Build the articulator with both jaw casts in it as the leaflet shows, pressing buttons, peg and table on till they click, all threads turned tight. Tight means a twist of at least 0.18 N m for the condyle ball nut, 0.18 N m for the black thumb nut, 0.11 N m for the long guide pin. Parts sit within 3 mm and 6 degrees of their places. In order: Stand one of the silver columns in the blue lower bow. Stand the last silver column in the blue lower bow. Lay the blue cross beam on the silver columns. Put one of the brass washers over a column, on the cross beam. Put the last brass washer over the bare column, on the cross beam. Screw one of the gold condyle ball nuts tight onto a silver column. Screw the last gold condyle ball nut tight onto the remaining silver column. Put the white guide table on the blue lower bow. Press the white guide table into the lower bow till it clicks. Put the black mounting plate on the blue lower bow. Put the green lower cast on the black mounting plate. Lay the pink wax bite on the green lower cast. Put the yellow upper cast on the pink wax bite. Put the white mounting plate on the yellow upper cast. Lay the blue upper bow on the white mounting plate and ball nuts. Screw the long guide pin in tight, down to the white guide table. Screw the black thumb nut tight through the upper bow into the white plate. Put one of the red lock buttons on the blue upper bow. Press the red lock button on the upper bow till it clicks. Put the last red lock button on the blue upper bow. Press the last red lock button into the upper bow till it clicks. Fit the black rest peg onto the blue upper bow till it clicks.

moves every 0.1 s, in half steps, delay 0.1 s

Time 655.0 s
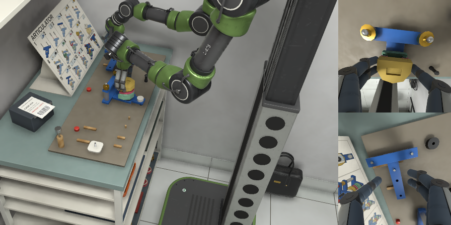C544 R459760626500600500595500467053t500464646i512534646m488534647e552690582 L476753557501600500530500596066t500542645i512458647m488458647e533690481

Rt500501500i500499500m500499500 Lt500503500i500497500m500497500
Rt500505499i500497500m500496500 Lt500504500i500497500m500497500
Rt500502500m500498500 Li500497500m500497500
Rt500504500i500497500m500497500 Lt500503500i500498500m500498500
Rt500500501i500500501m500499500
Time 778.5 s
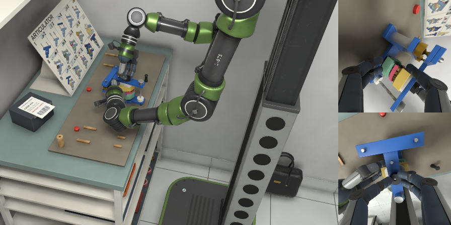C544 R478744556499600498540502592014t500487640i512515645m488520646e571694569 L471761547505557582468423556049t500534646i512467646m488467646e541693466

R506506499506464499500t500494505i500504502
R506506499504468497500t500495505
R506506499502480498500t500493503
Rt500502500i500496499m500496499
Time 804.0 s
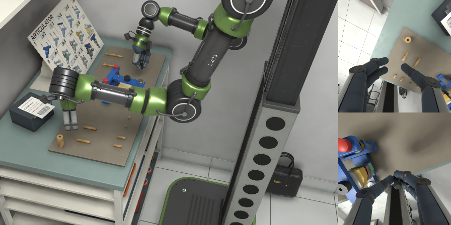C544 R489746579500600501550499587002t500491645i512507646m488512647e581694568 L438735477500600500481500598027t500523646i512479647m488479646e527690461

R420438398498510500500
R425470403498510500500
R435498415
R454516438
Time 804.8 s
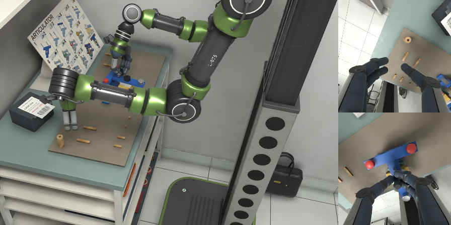C544 R471740557501600500556500583002t500491645i512507646m488512647e567694569 L438735477500600500481500598027t500523646i512479647m488479646e527690461

hold
R502500500
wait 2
R495500503502500502500
R489502508
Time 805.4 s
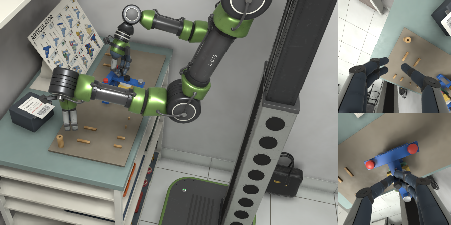C544 R471740557500600500556500583002t500491645i512507646m488512647e567694569 L438735477500600500481500598027t500523646i512479647m488479646e527690461

R484504510505500503500
R484508510
R487512507
R493514504502500502500
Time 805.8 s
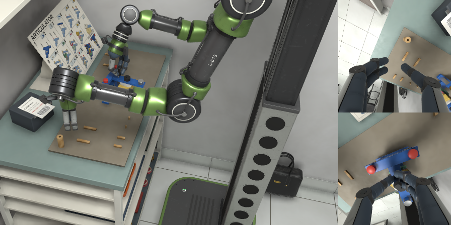C544 R468741558499600502556499583002t500491645i512507646m488512647e565693569 L438735477500600500481500598027t500523646i512479647m488479646e527690461

R498514502
R502514502
hold
hold
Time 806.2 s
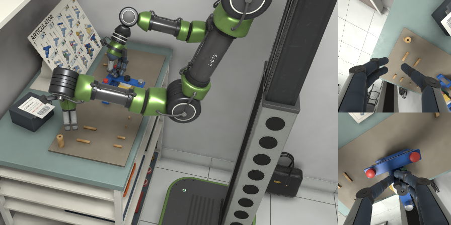C544 R468743558499600503556499583002t500491645i512507646m488512647e564693569 L438735477500600500481500598027t500523646i512479647m488479646e527690461

hold
hold
R504508501t500510495i500495497m500490496
R507512503t500516492i500491496m500485494
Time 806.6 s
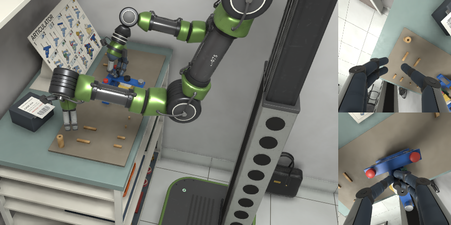C544 R468743558499600503556499583002t500490645i512507646m488512647e564693570 L438735477500600500481500598027t500523646i512479647m488479646e527690461

R507516503i500491496
R507520505m500485494
R507522505
R509524504
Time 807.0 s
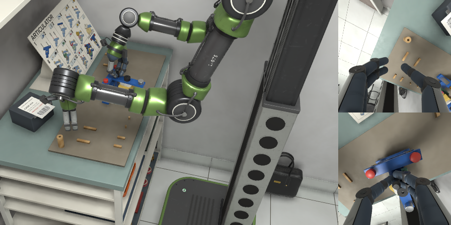C544 R468744558498600503556499583000t500491644i512505645m488512647e565693569 L438735477500600500481500598027t500523646i512479647m488479646e527690461

hold
R509520504i500492496
hold
hold
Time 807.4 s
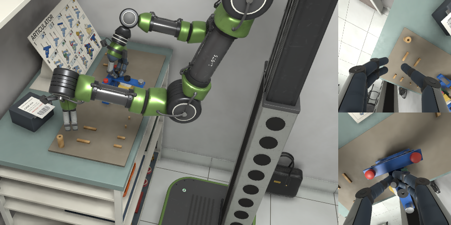C544 R468745558498600502556499583000t500491645i512504644m488511646e565693570 L438735477500600500481500598027t500523646i512479647m488479646e527690461

R511522502
R509520504
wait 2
R504508501
R502498500t500512495i500498500m500489497
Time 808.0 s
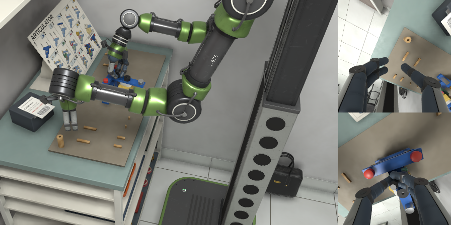C544 R468745558498600502556499583000t500491644i512499642m488511646e565693570 L438735477500600500481500598027t500523646i512479647m488479646e527690461

R502496500t500504499i500499500m500496499
Rt500499500i500501500m500500499
Rt500497500i500502499m500501499 L502498502
Rt500496500i500504500m500502499
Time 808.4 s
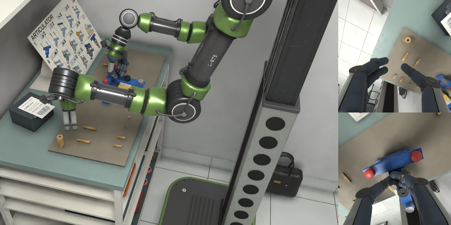C544 R468745558499600503556498583000t500491645i512500643m488513647e565693569 L438735477500600500481500598027t500523646i512479647m488479646e527690461

Rt500496500i500505501m500503500
Rt500489500i500519503m500510500
Ri500524504m500511500
Rt500493501i500527505m500510500
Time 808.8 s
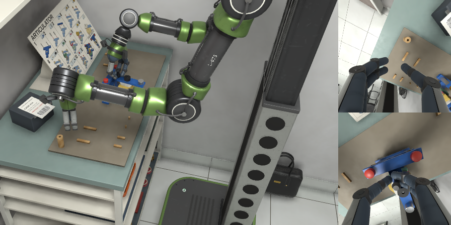C544 R468745558499600503556499583008t500485645i512503642m488517646e565693569 L438735477500600500481500598027t500523646i512479647m488479646e527690461

Ri500523504m500503501
R502496500i500505502m500497501
R500486498i500496500m500496500
R497472496i500492500
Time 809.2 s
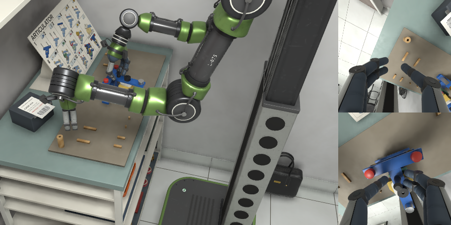C544 R468745558499600503556499583033t500478646i512530647m488525647e565693569 L438735477500600500481500598027t500523646i512479647m488479646e527690461

R495460495
R493454495i500497500m500499500
R495452497
R498452502498500498500
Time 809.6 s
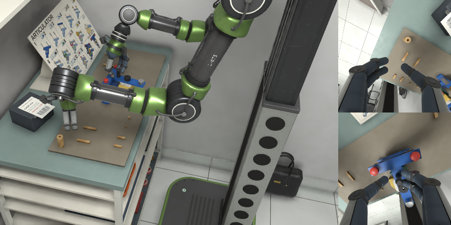C544 R467740557499600503556499583027t500478646i512522647m488522646e564693569 L438735477500600500481500598027t500523646i512479647m488479646e527690461

R507458513
R515466523
R523480530498500498500
R525490530
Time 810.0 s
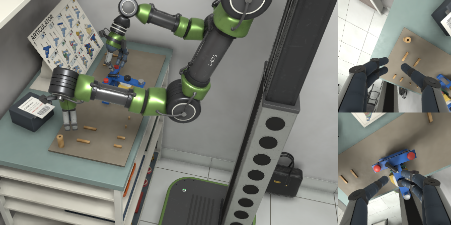C544 R467733559499600502556499583027t500478646i512522647m488522647e563693570 L438735477500600500481500598027t500523646i512479647m488479646e527690461

R519496523
R511500514498500500500
R505500505
hold
